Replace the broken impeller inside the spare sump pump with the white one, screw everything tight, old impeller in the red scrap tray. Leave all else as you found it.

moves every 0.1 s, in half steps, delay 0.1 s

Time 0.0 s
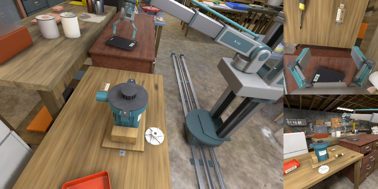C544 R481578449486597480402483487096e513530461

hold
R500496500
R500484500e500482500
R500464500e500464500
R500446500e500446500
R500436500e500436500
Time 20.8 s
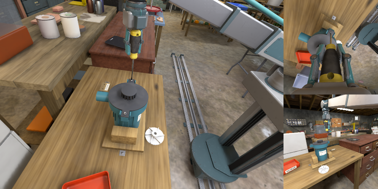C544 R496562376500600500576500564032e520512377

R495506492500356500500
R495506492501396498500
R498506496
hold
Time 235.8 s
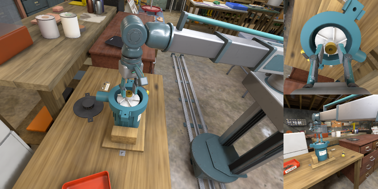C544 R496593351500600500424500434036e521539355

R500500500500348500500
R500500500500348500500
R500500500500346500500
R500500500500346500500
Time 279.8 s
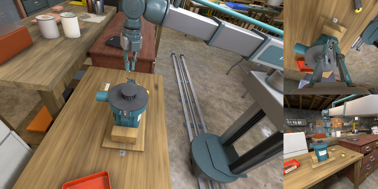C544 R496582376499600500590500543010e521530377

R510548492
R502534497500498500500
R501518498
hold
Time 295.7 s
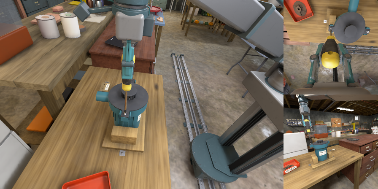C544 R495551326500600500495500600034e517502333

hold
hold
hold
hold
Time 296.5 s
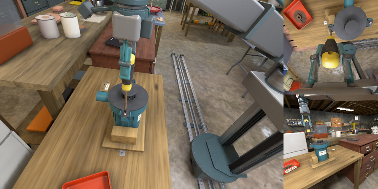C544 R494551326500600500538500593034e517502333

R497506505498652499500
R499504502500654500500
R502504501500654500500
R499506502501654498500
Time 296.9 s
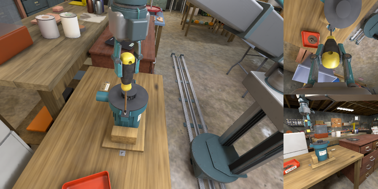C544 R494551327500600500596500529034e517502333

R502506501500654500500
R498506503499654497500
R500506500501654498500
R500506500501654498500
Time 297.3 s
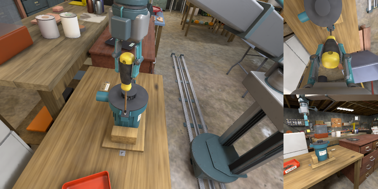C544 R494551327499600500588500453034e517502334

R504506500500654500500
R504504500500654500500
R503504502498654499500
R500504500499654497500
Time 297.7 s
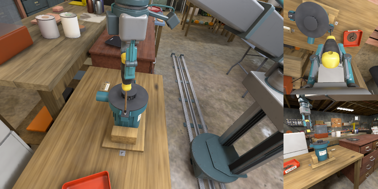C544 R495551327499600500507500400034e518502334

R498504499499652497500
R503506499498652499500
R502506497500654500500
R502506497500654500500
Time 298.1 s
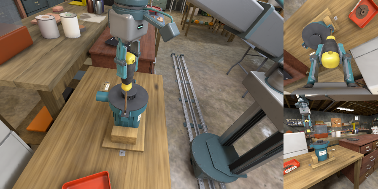C544 R495551327499600500426499432034e518503334

R501506498498654499500
R500506500498654499500
R498506499498654499500
R498504499498654499500
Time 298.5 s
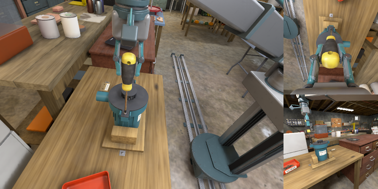C544 R495552327499600500401499515034e518503333

R498504499498654499500
R499504497500646500500
R499496497500604500500
R501490498500548500500
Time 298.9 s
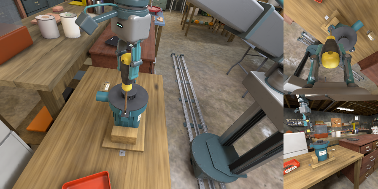C544 R495552327499600500439500579034e518503333

R501488498500472500500
R501490503498410499500
R501496503500372500500
R501500503500358500500
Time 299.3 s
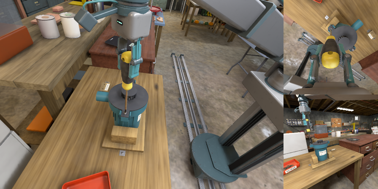C544 R495550327500600500420500560034e518501333

R501500503500356500500
R501498503500354500500
R501498503500354500500
R499500502500354500500
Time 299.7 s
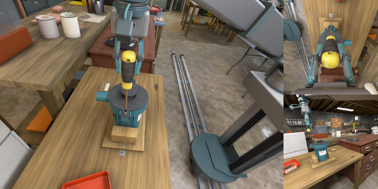C544 R495550327500600500402500479034e518501334

R499500502500354500500
R499500502500354500500
R499500502500354500500
R499498502500354500500
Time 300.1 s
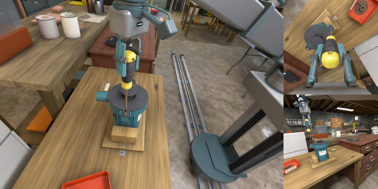C544 R495550327500600500443500418034e518501334

R497498501500354500500
R497500501500354500500
R498500499500354500500
R498500499500354500500
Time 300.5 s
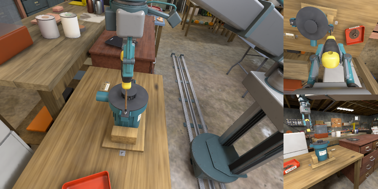C544 R494550327500600500534500406034e517501334

R498498499500354500500
R498500499500354500500
R499500497500354500500
R501500498499354502500
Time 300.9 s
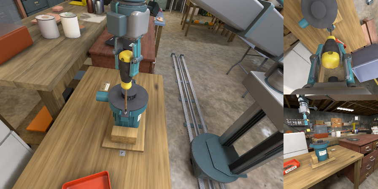C544 R494550327501600500593500464034e517501334

R501498498499354502500
R499500497500360500500
R500506500500400500500
R500514500500446500500
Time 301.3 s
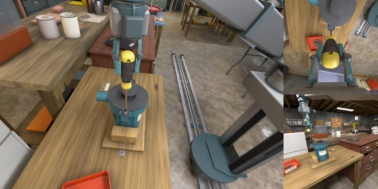C544 R494550327500600500591500541034e517501333

hold
hold
R500504500
hold
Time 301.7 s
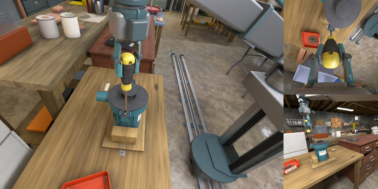C544 R494552327500600500587500549034e517503334

hold
R500504500500548500500
R500506500500596500500
R499506502500634500500
R497506501501644498500
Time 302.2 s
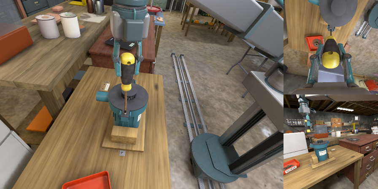C544 R494552327499600500600501509034e517503334

R497506501501648498500
R497506501501648498500
R501506503500648500500
R501506503500648500500
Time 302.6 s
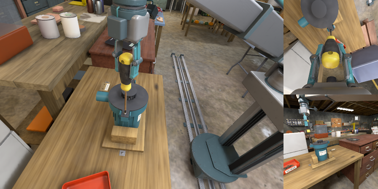C544 R494552327500600500572500431034e517503334

R501506503500648500500
R502506501500648500500
R500506500501648498500
R500506500501648498500
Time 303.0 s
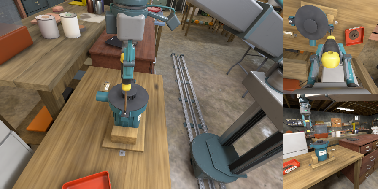C544 R494552327500600500496500400034e517503334

R500506500501650498500
R503506499500650500500
R503506499500648500500
R503506499500648500500
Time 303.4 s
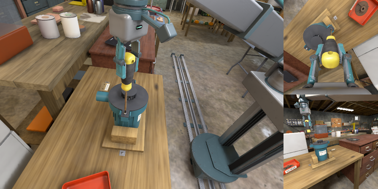C544 R495552327500600500421499438034e518503334

R499506497501648498500
R499506497501648498500
R499506497501648498500
R501506498500648500500
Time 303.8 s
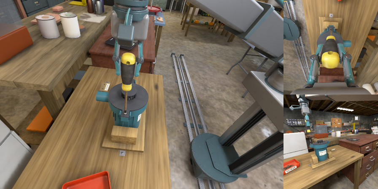C544 R495552327500600500400500508034e518503334

R501506498500648500500
R501504498500642500500
R498498496501602498500
R497492498501548498500
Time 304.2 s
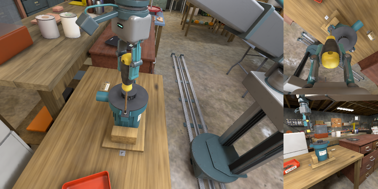C544 R495552327499600500439500579034e518503333

R498490499501472498500
R502492501500412500500
R503496502500372500500
R502500501500358500500
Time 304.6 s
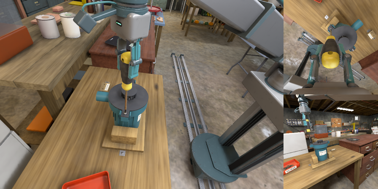C544 R495551327500600500420500560034e518502333

R500498504498356499500
R500498504498354499500
R501498503500354500500
R499500502500354500500
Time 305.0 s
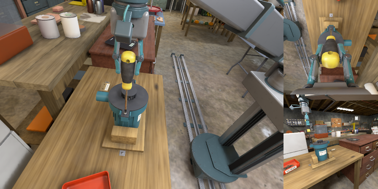C544 R495551327500600500402500479034e518502334

R499500502500354500500
R499500502500354500500
R499500502500354500500
R497500501500354500500
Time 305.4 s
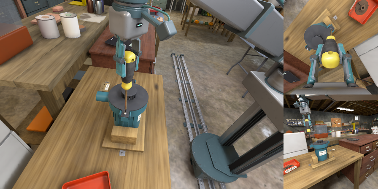C544 R495551327500600500452500412034e517502334

R497500501500354500500
R497500501500354500500
R498498499500354500500
R498498499500354500500
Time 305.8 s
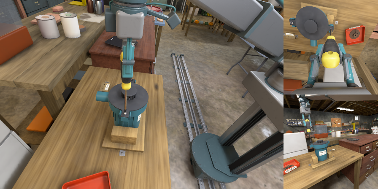C544 R494551327500600500524500403034e517502334

R498498499500354500500
R499500497500354500500
R499500497500354500500
R499500497500354500500
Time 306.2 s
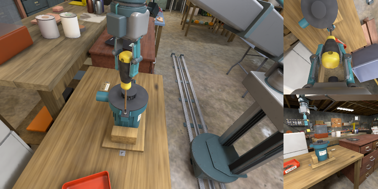C544 R494551327500600500589500455034e517502334

R499500497500354500500
R499500497500360500500
R501506498500400500500
R501512498
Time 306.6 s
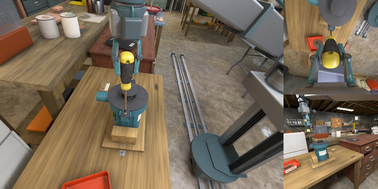C544 R494551327500600500591500541034e517502333

R500512500500482500500
hold
hold
hold
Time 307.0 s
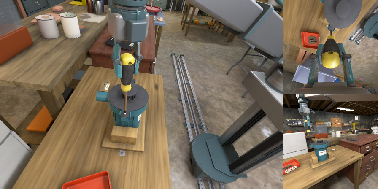C544 R494552327500600500587500549034e517503333

R501506503499548502500
R501506503499596502500
R499506502500634500500
R499506502500646500500
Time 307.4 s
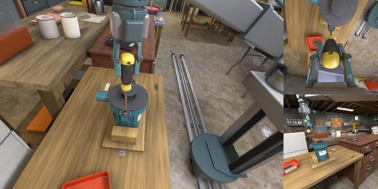C544 R494552327500600500600500509034e517503334

R499506502500648500500
R501506503500648500500
R499506502500648500500
R502506501500648500500
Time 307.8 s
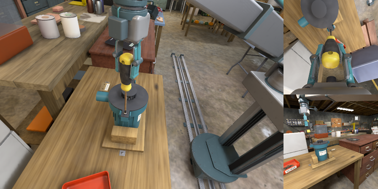C544 R494552327500600500573500431034e517503334

R502506501500650500500
R502506501500650500500
R502506501500650500500
R503506499500648500500
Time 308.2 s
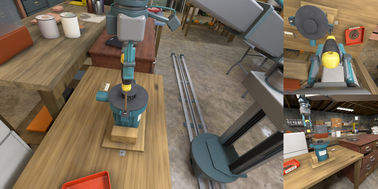C544 R495552327499600500495500400034e518503334

R503506499500648500500
R501506498500648500500
R500506500498650499500
R500506500498650499500
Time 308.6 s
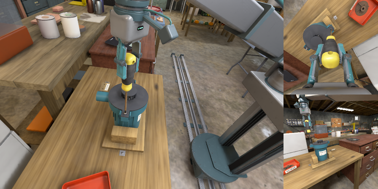C544 R495552327499600500422499438034e518503334

R500506500498648499500
R501506498500648500500
R498506496501648498500
R498506496501650498500
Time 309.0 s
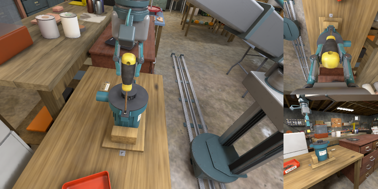C544 R495552327499600500400499508034e518503334

R498506499498650499500
R498504499500642500500
R498498499500600500500
R500492500500546500500
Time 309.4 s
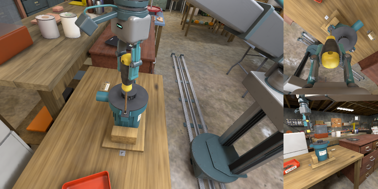C544 R495552327500600500439500579034e518503333

R500490500500472500500
R502492501500412500500
R502496501500374500500
R502500501500360500500
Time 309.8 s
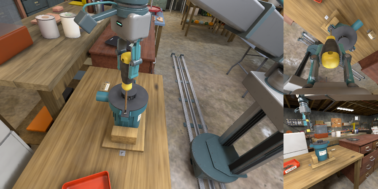C544 R495551327500600500426500567034e518502333

R502500501500356500500
R501498503500354500500
R501498503500354500500
R500500504500354500500
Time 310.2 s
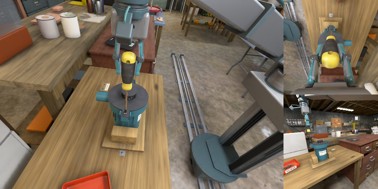C544 R495551327500600500402500479034e518502333

R501500503500354500500
R499500502500354500500
R496500500501354498500
R494498498501354498500
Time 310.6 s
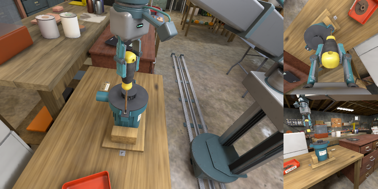C544 R495551327500600500451500413034e518502334

R497498501500354500500
R498500499500354500500
R500500500500354500500
R498500499500352500500
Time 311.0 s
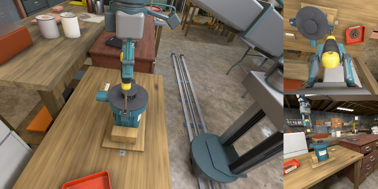C544 R494551327500600500534500406034e517502334

R498500499500352500500
R499498497500354500500
R499498497500354500500
R499498497500354500500
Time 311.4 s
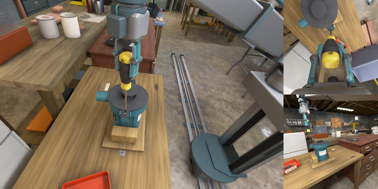C544 R494551327500600500593500464034e517502333

R501500498500354500500
R501502498500362500500
R501508498500402500500
R500512500500446500500
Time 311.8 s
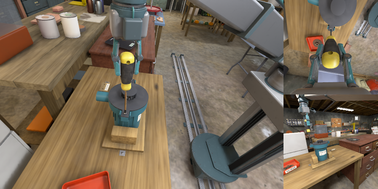C544 R494551327500600500591500541034e517502333

R500512500
hold
hold
hold
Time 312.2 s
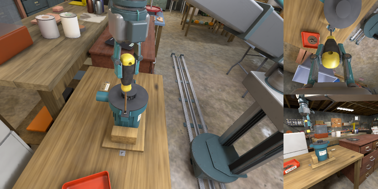C544 R494552327500600500587500549034e517503333

R500506500500548500500
R499506502500596500500
R499506502500634500500
R499506502500646500500
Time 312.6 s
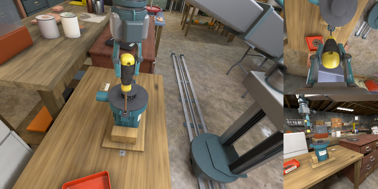C544 R494552327500600500600500510034e517503333

R499506502500648500500
R499506502500648500500
R499506502500648500500
R501506503500650500500
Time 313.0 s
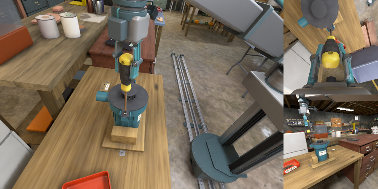C544 R494552327500600500580500440034e517503333

R501506503500650500500
R501506503500650500500
R502506501500648500500
R502506501500648500500
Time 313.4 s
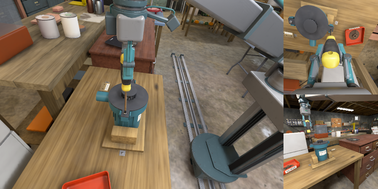C544 R494552327500600500495500400034e517503334

R502506501500648500500
R503506499500650500500
R503506499500650500500
R499506497501650498500
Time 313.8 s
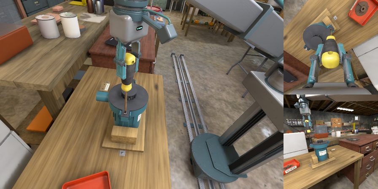C544 R495552327499600500421499438034e518503334

R499506497501648498500
R498506496501648498500
R501506498500648500500
R501506498500650500500
